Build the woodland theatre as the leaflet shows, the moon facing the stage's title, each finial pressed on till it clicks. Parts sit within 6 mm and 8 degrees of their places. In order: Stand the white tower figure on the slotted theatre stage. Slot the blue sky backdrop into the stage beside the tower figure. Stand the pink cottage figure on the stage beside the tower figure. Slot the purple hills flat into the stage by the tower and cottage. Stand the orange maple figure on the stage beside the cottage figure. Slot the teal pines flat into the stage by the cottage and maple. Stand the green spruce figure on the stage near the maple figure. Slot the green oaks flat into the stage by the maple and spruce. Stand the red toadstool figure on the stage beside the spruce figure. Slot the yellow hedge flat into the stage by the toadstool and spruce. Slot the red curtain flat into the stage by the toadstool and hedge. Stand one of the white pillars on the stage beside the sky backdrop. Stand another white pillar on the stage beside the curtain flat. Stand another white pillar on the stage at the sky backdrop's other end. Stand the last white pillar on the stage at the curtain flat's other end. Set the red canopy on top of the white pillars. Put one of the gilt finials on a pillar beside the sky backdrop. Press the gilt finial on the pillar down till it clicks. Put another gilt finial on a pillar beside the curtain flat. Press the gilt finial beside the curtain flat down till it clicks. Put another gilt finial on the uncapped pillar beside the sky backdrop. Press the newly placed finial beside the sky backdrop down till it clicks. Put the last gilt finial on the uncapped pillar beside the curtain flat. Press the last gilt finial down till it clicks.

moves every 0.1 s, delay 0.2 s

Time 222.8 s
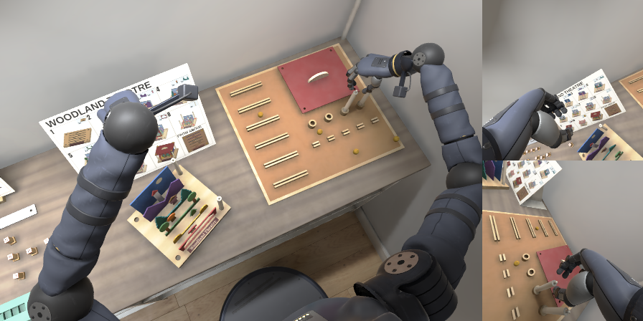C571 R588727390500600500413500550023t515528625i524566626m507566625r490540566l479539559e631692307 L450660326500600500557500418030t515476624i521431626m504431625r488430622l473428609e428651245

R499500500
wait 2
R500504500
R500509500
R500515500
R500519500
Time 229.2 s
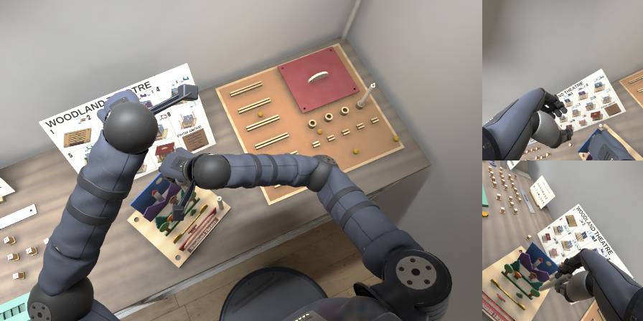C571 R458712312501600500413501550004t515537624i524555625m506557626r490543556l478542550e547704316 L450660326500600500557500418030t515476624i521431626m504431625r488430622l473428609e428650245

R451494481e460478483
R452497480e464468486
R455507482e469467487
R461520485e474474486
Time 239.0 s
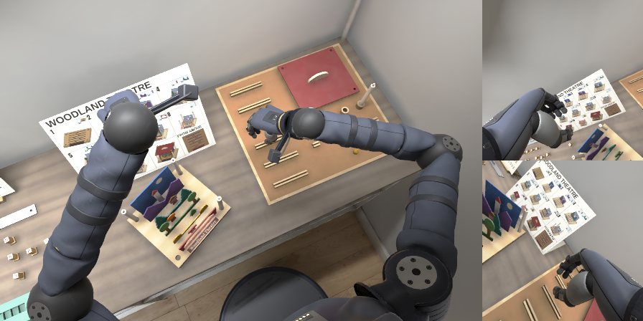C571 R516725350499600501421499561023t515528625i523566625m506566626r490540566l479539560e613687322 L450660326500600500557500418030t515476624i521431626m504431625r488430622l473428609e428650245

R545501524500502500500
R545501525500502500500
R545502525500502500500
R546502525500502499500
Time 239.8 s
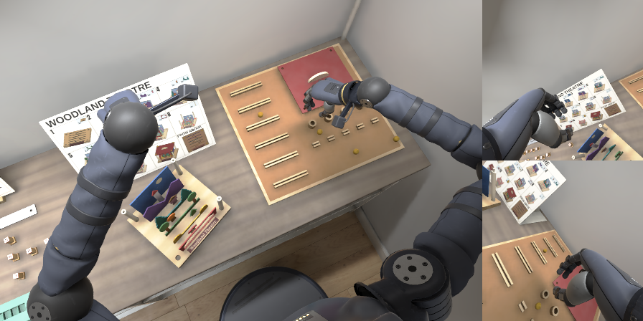C571 R557726372500600500424499566023t515528625i523566625m506566626r490540566l479539560e637673307 L450660326500600500557500418030t515476624i521431626m504431625r488430622l473428609e428650245

R546502525500502500500
R546502525500502499500
R545502524500502499500
R544501524
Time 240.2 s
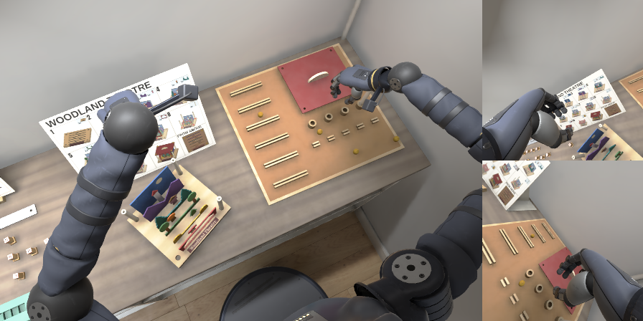C571 R577727383499600500427499568023t515528625i523566625m506566626r490540566l479539560e641669304 L450660326500600500557500418030t515476624i521431626m504431625r488430622l473428609e428650245

R542501523500502500500
R537501520
R527501514500501499500
R516500508
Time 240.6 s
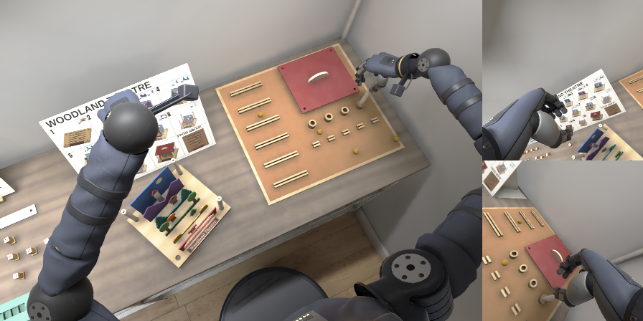C571 R598728395499600500429500570023t515528625i523566625m506566626r490540566l479539560e639670305 L450660326500600500557500418030t515476624i521431626m504431625r488430622l473428609e428650245

R507500503
hold
hold
hold
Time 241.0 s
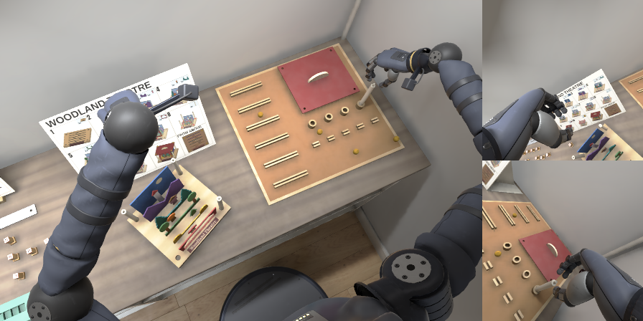C571 R602728397500600500429500570023t515528625i523566625m506566626r490540566l479539560e639671306 L450660326500600500557500418030t515476624i521431626m504431625r488430622l473428609e428650245

R500500500
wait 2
R499506499
R499514499
R500522499
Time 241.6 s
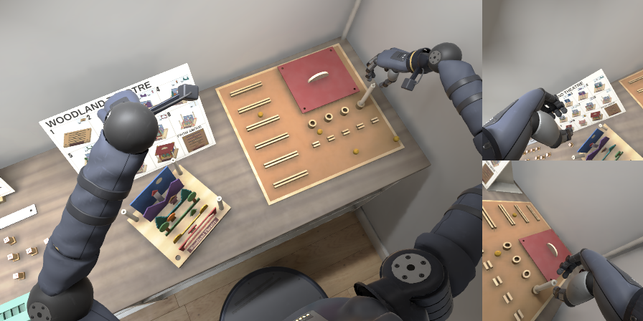C571 R602728397500600500429500570023t515528625i523566625m506566626r490540566l479539560e639671306 L450660326500600500557500418030t515476624i521431626m504431625r488430622l473428609e428650245

R501526500
R500523500e497504503
R499517500
R500508500
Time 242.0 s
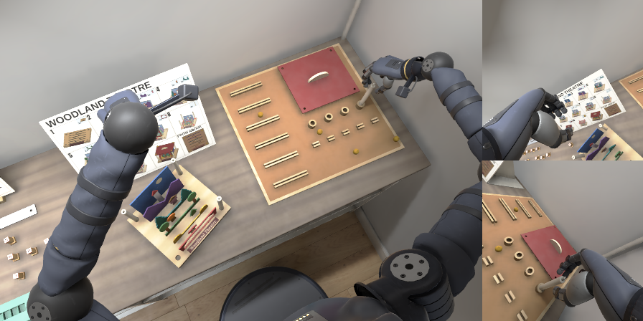C571 R602739397500600500429500570023t515528625i523566625m506566626r490540566l479539560e637674307 L450660326500600500557500418030t515476624i521431626m504431625r488430622l473428609e428651245

hold
hold
Rt500505500i500496500m500495500
Ri500495500
Rt500505500i500495500m500494500
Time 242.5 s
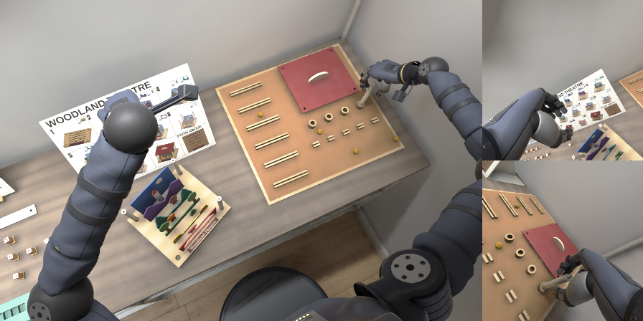C571 R602741397500600500429500570023t515528625i523566625m506566626r490540566l479539560e637674307 L450660326500600500557500418030t515476624i521431626m504431625r488430622l473428609e428651245

Rt500505500i500495500m500494500
Rt500505500i500495500m500494500
Rt500505500i500495500m500494500
Rt500501499i500498499m500499499
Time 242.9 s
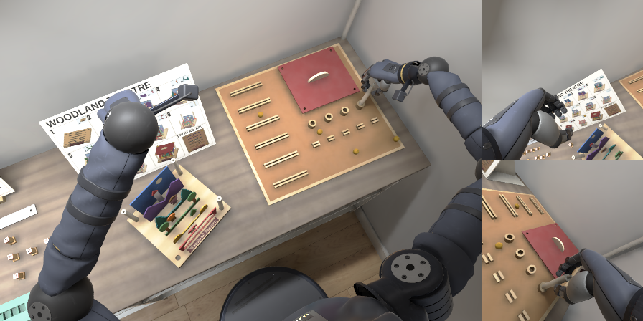C571 R602741397500600500429500570010t515534625i523559626m506558626r490540566l479539560e637674307 L450660326500600500557500418030t515476624i521431626m504431625r488430622l473428609e428651245

Rt501508498i500497499m500497498r500500499l500500499
Rt501515495i499494498m500495497r500500497l500500497
Rt502519493i498492497m500492496
Ri498491496r500500497
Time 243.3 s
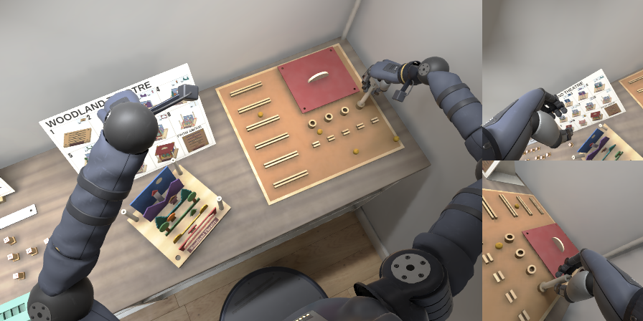C571 R602741397500600500429500570006t515535625i524558626m506556625r490540566l479539559e637674307 L450660326500600500557500418030t515476624i521431626m504431625r488430622l473428609e428651245

Ri498489496m499492496r500500497l501501498
Rt501516494l501501498
Rr500500497l501501498
Ri497488496m500496499r500500497l500500498
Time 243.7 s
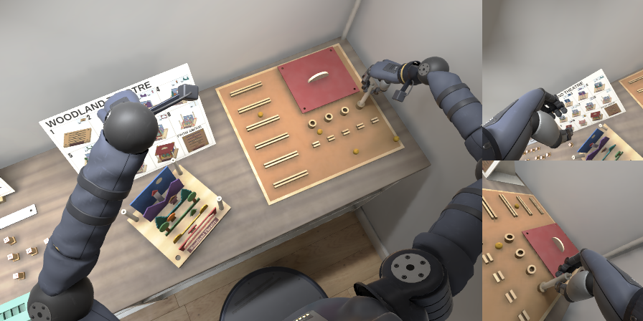C571 R602741397500600500429500570004t515537624i524558625m506555625r490540562l479540556e637674307 L450660326500600500557500418030t515476624i521431626m504431625r488430622l473428609e428651245

R500498500
R500493500r500501497l500500498
R499487499
R493483496
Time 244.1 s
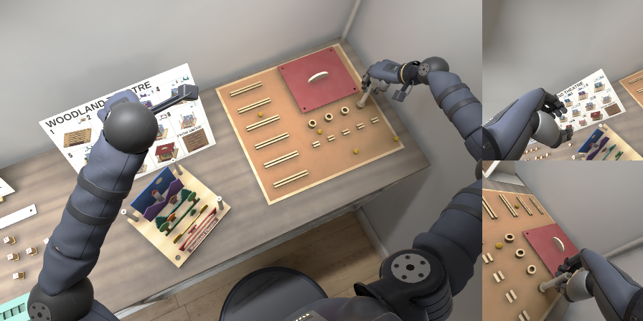C571 R602741397500600500429500570002t515538624i525558626m505552624r490540559l479540554e637674307 L450660326500600500557500418030t515476624i521431626m504431625r488430622l473428609e428651245

R485483492i497488495r499501499l500501499
R472486486500499500500
R460489481500498500500
R454491478r500502499l500501499
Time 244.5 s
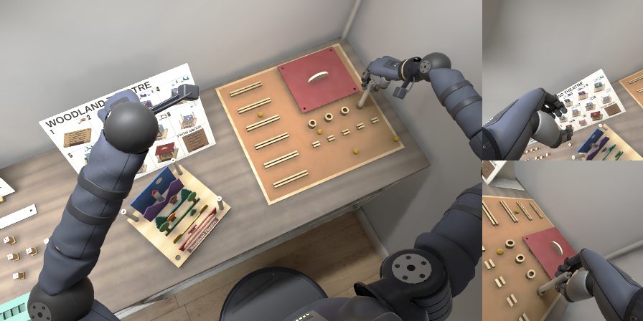C571 R598734395500600500429500570002t515538624i524558626m505552624r490541557l479541552e639671305 L450660326500600500557500418030t515476624i521431626m504431625r488430622l473428609e428651245

R453491478500498501500
R453491478
R453492477499498500500
R454491477499498500500
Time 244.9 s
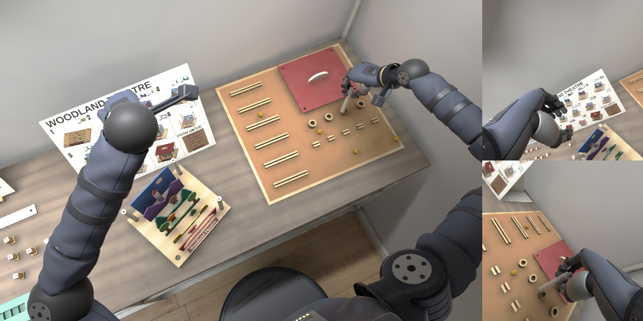C571 R578730385500600500427500568002t515538624i524558626m505552624r490543556l478542551e640670305 L450660326500600500557500418030t515476624i521431626m504431625r488430622l473428609e428651245

R453491478500498501500
R453492478500498500500t502516494i497487495m501498499
R453492478500498500500
R454491478e482509515
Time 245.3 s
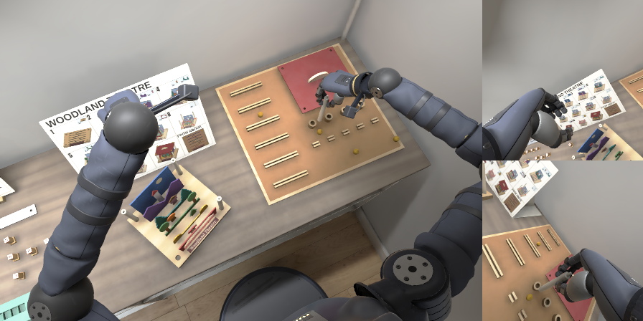C571 R557726375500600500425500566002t515538624i524558626m505552624r490543556l478542551e635674309 L450660326500600500557500418030t515476624i521431626m504431625r488430622l473428609e428651245

R454491477500498500500
R454491476
R455491475499498501500
R456491474499498501500
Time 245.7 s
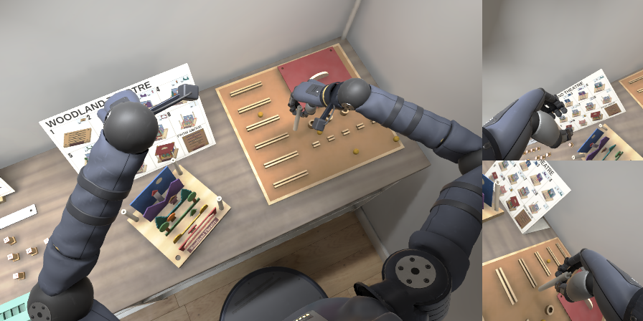C571 R537722365500600500423500564002t516538624i525558626m506552624r490543556l478542551e626679316 L450660326500600500557500418030t515476624i521431626m504431625r488430622l473428609e428650245

R457491472500498500500
R458491470500498500500
R459491468500498500500e466506515
R461491466500498500500
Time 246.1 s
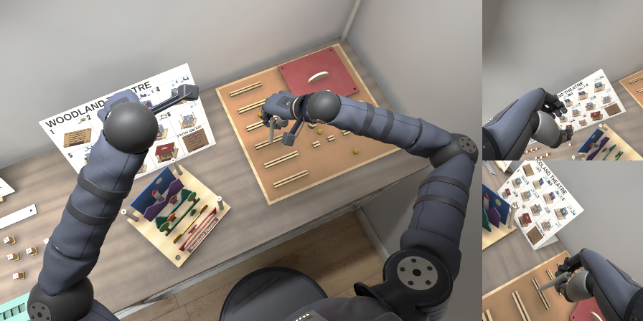C571 R518718353500600500421500562002t516538624i525558626m506552624r490543556l478542551e613684322 L450660326500600500557500418030t515476624i521431626m504431625r488430622l473428609e428651245

R463490465500498500500
R465491463500498500500m500499500
R466491461500498500500
R468491460500498500500
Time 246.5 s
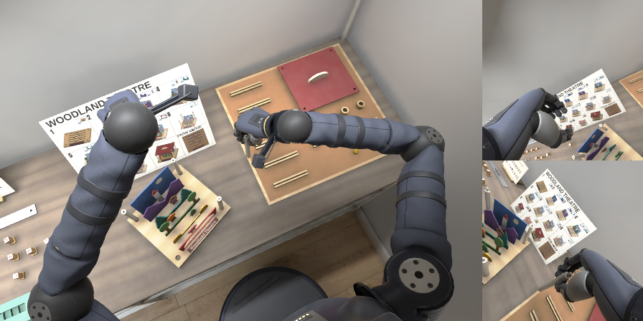C571 R501714338500600500420500559002t516538624i525558626m506552624r490543556l478542551e597686328 L450660326500600500557500418030t515476624i521431626m504431625r488430622l473428609e428651245

R469490459500498500500i496486494
R470490458500497500500
R471490458e456496501
R472491457500498500500i498487495e454494498
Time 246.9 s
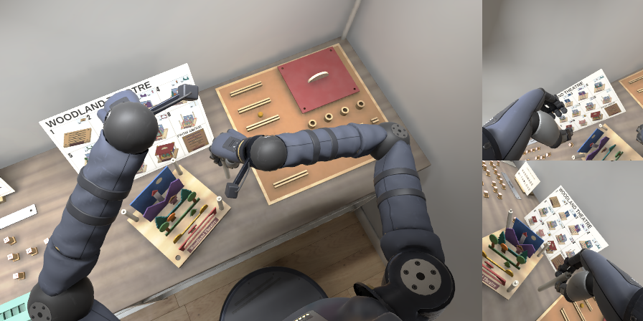C571 R488711322500600500418500557002t515538624i524558626m506553625r490543556l478542551e583688329 L450660326500600500557500418030t515476624i521431626m504431625r488430622l473428609e428651245

R472491457500498500500
R471491457500498500500
R471491457500498500500i496485494
R472490457499498500500e454490487
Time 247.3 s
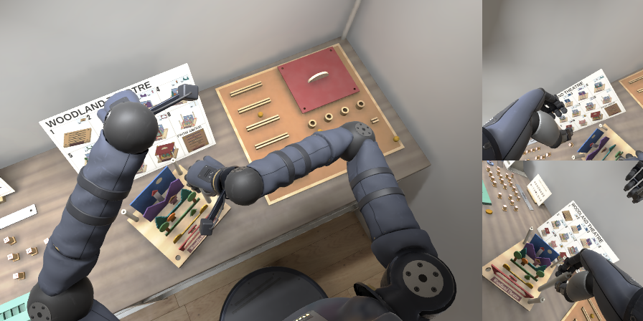C571 R474706301500600500416500554002t516538624i525558626m506553625r490543556l478542551e557686327 L450660326500600500557500418030t515476624i521431626m504431625r488430622l473428609e428650245

R472491457499498500500e458476488
R472497457500498500500i497486495e462469488
R473505459500498501500e465480484
R479522467500498501500e473501483
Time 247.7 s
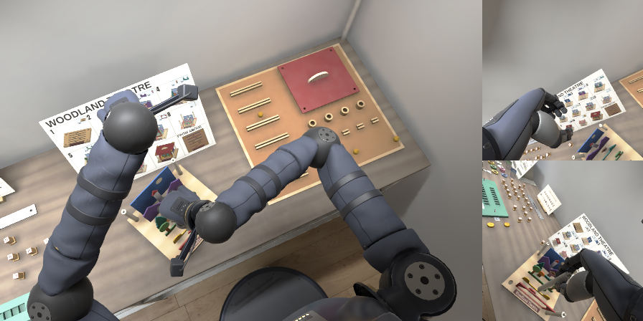C571 R463703285500600500415500552002t516538624i524559626m506552625r490543556l478542551e542680323 L450660326500600500557500418030t515476624i521431626m504431625r488430622l473428609e428650245

R485537478
R492547489
R498550497
R501547500
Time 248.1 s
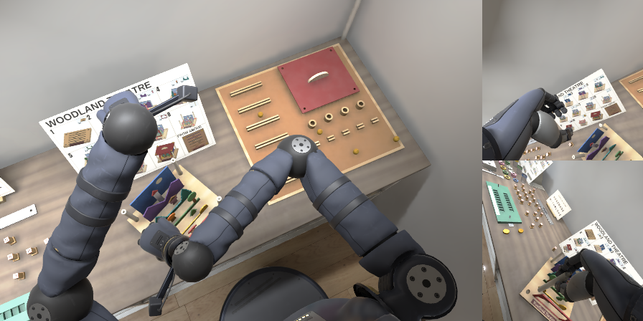C571 R453714269500600500414500550002t516538624i524559626m506552625r490543556l478542551e530682315 L450660326500600500557500418030t515476624i521431626m504431625r488430622l473428609e428651245

R501540500500500500500
R500528499
R500517499t501515495i497485494m501500500
R500508500
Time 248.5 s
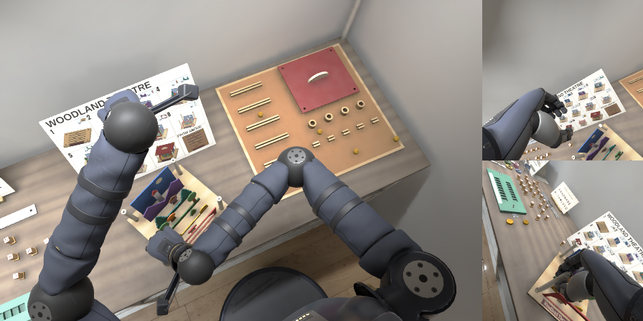C571 R453732269500600500413500550002t516538624i524559626m506552625r490543556l478542551e532690314 L450660326500600500557500418030t515476624i521431626m504431625r488430622l473428609e428651245

hold
hold
R501500500
hold
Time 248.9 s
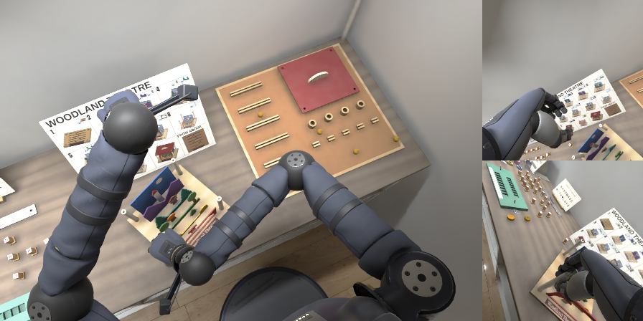C571 R453737269500600500413500550002t516538624i524559626m506553625r490543556l478542551e532693313 L450660326500600500557500418030t515476624i521431626m504431625r488430622l473428609e428651245

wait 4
R501500500501500501500
R501501500501500502500
R502502500502500502500
R503502500502500503500
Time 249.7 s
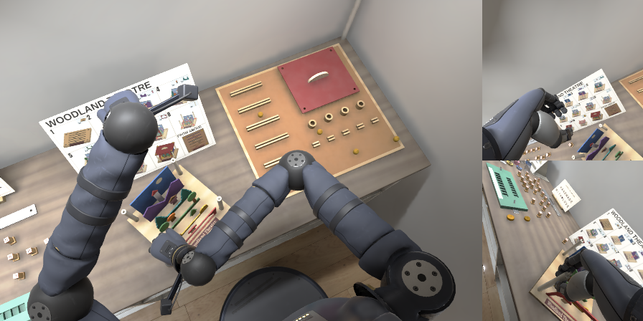C571 R453737269498600501413498550002t516538624i524559626m506553625r490543556l478542551e533693314 L450660326500600500557500418030t515476624i521431626m504431625r488430622l473428609e428651245

R503502500502499503500
R502502500502499502500
hold
R500501501
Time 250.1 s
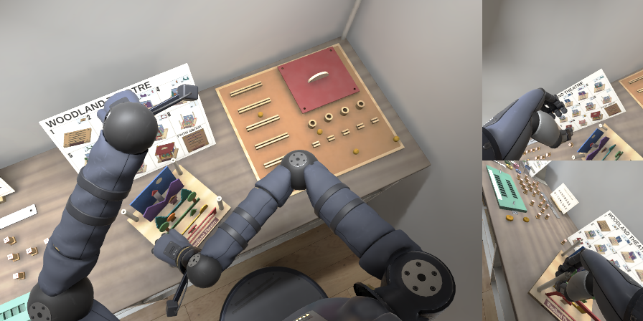C571 R454738269495600504413494549002t516538624i524559626m506553625r490543556l478542551e534694314 L450660326500600500557500418030t515476624i521431626m504431625r488430622l473428609e428651245

R499502501
R500502501
R500502500
R500502501
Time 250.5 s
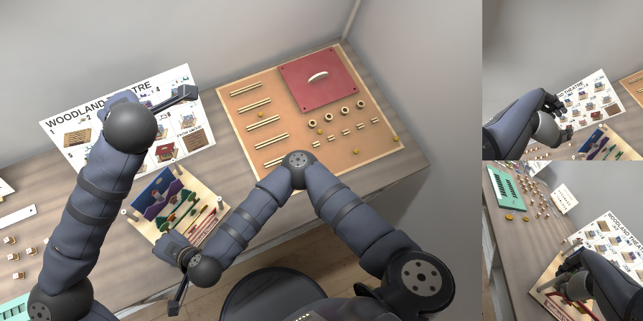C571 R454739270495600504413493549002t516538624i524559626m506553625r490543556l478542551e534694314 L450660326500600500557500418030t515476624i521431626m504431625r488430622l473428609e428651245

R500502500
R500502500
R500503499
R500503499
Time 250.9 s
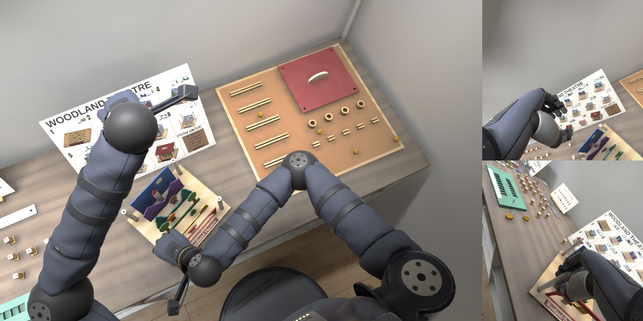C571 R454740270495600504413493549002t516538624i524559626m507553625r490543556l478542551e535695314 L450660326500600500557500418030t515476624i521431626m504431625r488430622l473428609e428651245

hold
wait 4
R500501500
R500502500
R501503500
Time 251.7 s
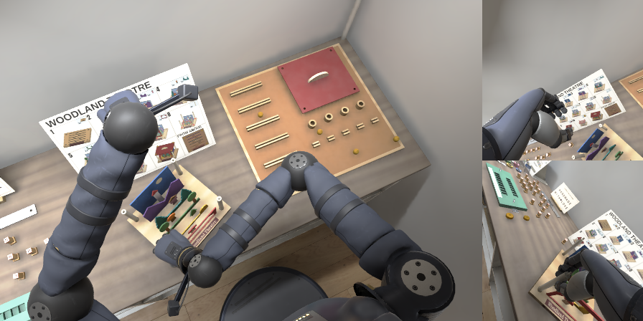C571 R454741270495600504413493549002t516538624i524559626m507553625r490543556l478542551e535695314 L450660326500600500557500418030t515476624i521431626m504431625r488430622l473428609e428651245

Rt500511496i498489496
R500501500t500504499i499496499
Rt500499500i500501500m500501500
Rt500498500i499502500m500502500
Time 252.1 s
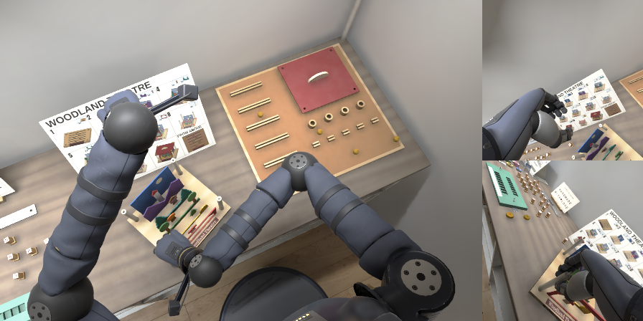C571 R454741270495600504413493549003t516538624i524559626m507553625r490543556l478542551e535696314 L450660326500600500557500418030t515476624i521431626m504431625r488430622l473428609e428651245

Rt500497500i499503500m500504500
Rt500496499i499504499m500505500
Rt500491500i500508499m500512500r500498504l501498502
Rt500493500i500504499r500499504l500499503
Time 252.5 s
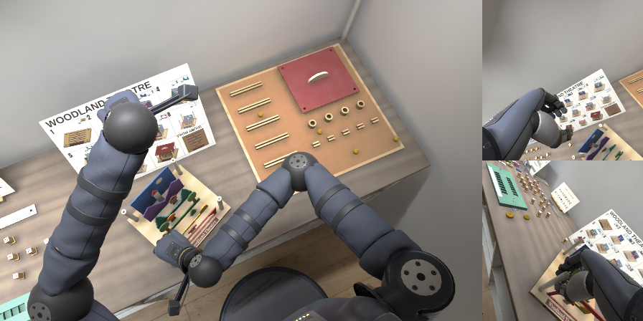C571 R454742270495600504413493549008t515535624i524562626m507555625r490543556l478542551e535696314 L450660326500600500557500418030t515476624i521431626m504431625r488430622l473428609e428651245

Rr500498507l500499504
Ri500499500r500500504l500499503
Rr500500504l501497504
Rr500500502l501498503
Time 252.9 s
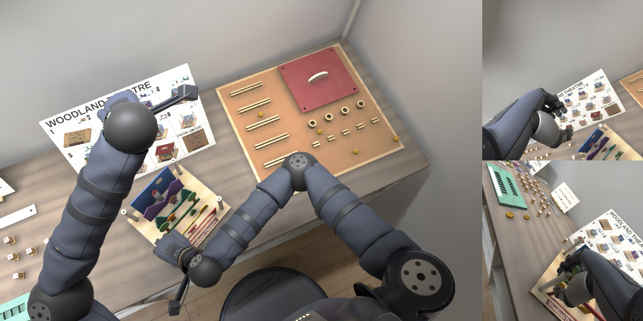C571 R454742270495600504413493549023t515528624i524567625m507566625r490541561l478541554e535696314 L450660326500600500557500418030t515476624i521431626m504431625r488430622l473428609e428651245

Rr500500502l501499504
Rr500500502l500500502
Rr500500502
Rr500499501
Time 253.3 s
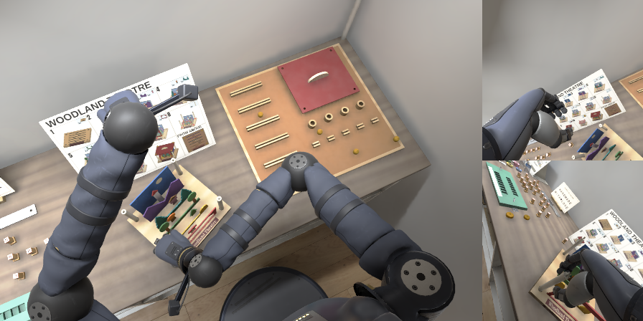C571 R454742270495600504413493549024t515528624i524567625m507566625r490541564l479538559e535696314 L450660326500600500557500418030t515476624i521431626m504431625r488430622l473428609e428651245

hold
hold
hold
R500493500
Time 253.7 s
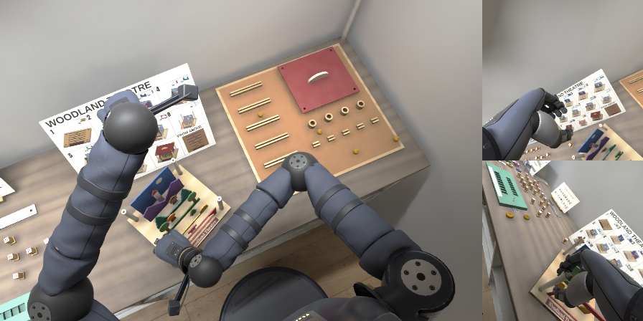C571 R454742270495600504413493549024t515528624i524567625m507566625r490540566l479538559e535696314 L450660326500600500557500418030t515476624i521431626m504431625r488430622l473428609e428651245

R500486500
R500477500
R501469500t500502500i500497500m500497500
R501464500t500503500i500499500m500499500l500501500
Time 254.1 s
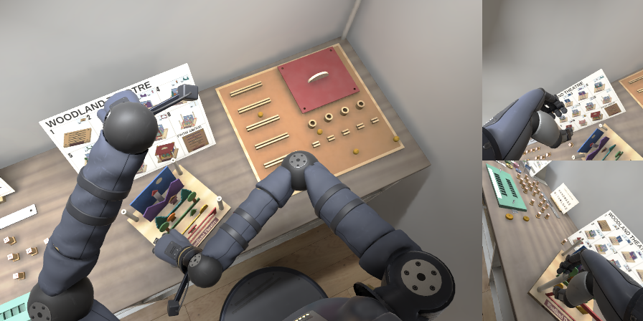C571 R454738270495600504413493549024t515528624i524567625m507566625r490540566l479538559e534693314 L450660326500600500557500418030t515476624i521431626m504431625r488430622l473428609e428651245

R503465504500501500500t500502500i500497500m500498500
R514478518500503500500t500505499m500499500
R525494534500504500500t499500500i500499500e533494521
R531503541500505500500t500505499i500498499m500498499e543498523
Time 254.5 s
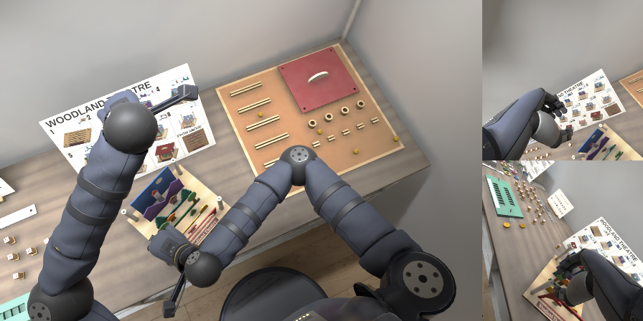C571 R455723271494600504414493550019t515530624i524565625m507565625r490540566l478539559e535688317 L450660326500600500557500418030t515476624i521431626m504431625r488430622l473428609e428651245

R532506542500505500500t500498501i500500501m500500501e546501520
R532507541500505500500i500500501e547500517
R531505540500505500500m500501501
R530505540500505500500i500500499
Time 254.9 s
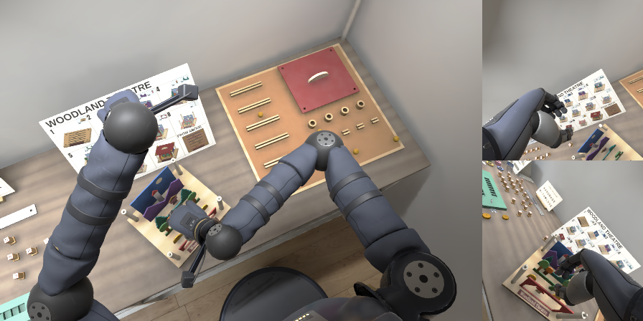C571 R468724289494600505418493556016t515532624i524563625m507563625r490540566l478539559e555687326 L450660326500600500557500418030t515476624i521431626m504431625r488430622l473428609e428651245

R531506541500505500500i500500499
R531506541500505500500e547494504
R531506541500505500500
R531505541501505500500
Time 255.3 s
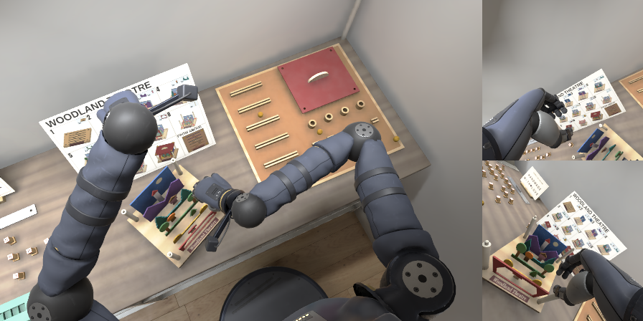C571 R480726305494600505422493562018t515530625i524563625m507564625r490540566l478539559e572687330 L450660326500600500557500418030t515476624i521431626m504431625r488430622l473428609e428651245

R531505541501505500500
R530505541500505500500
R531506541500505500500e539490493
R531506541500505500500
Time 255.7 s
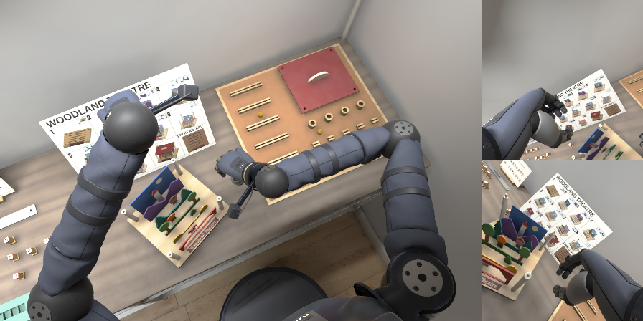C571 R494729323495600506427492567018t515530625i524564625m507564625r490540566l478539559e592684329 L450660326500600500557500418030t515476624i521431626m504431625r488430622l473428609e428651245

R531505541500505500500
R531506540500505500500
R531506540500505500500
R530505540500505500500
